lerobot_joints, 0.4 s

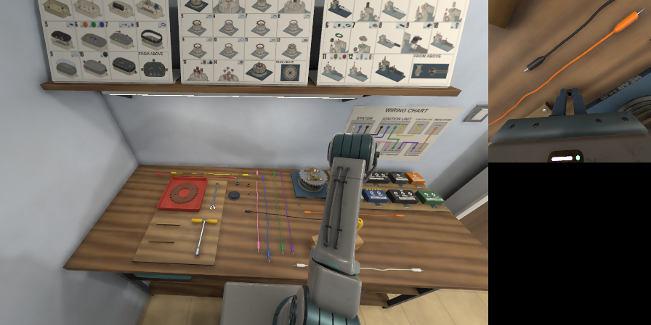R joints 17 54 -19 91 24 39 -15, 552 -275 13, 0 0 -100, 53 85 0, 12. Torso joints 592. Base. Head 2 41. Camera 8 153 761, 75 3 -66, 4 -100 0
{"j1.pos": 16.5, "j2.pos": 54.1, "j3.pos": -18.6, "j4.pos": 90.8, "j5.pos": 24.1, "j6.pos": 39.2, "j7.pos": -14.6, "grip.pos": 11, "t1.pos": 591.6, "forward.pos": 0.0, "left.pos": 0.0, "turn_left.pos": 0.0, "pan.pos": 2.3, "tilt.pos": 41.2}

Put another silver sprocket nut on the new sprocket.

{"j1.pos": 17.2, "j2.pos": 51.5, "j3.pos": -17.4, "j4.pos": 91.0, "j5.pos": 20.9, "j6.pos": 40.9, "j7.pos": -22.6, "grip.pos": 0, "t1.pos": 591.4, "forward.pos": 0.0, "left.pos": 0.0, "turn_left.pos": 0.0, "pan.pos": 2.3, "tilt.pos": 41.2}
